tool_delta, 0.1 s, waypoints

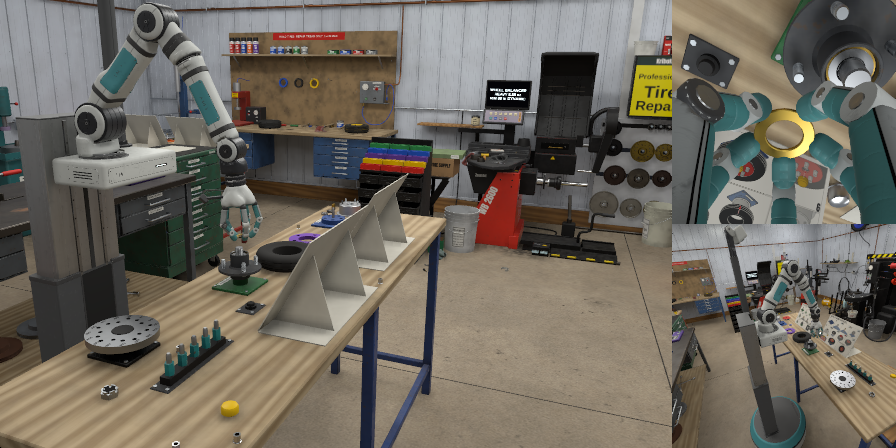R -273 482 1606, 9 100 -2, 73 -5 68, 37, tips 0 -27 146, 26 -8 146, 16 22 146, -15 20 146, -24 -8 146. Base. Camera 670, 0 27 96, 100 -1 0

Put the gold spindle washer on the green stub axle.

R537521493502506476485t500506497i492503496m495492496r505493496l510502496 B500500500
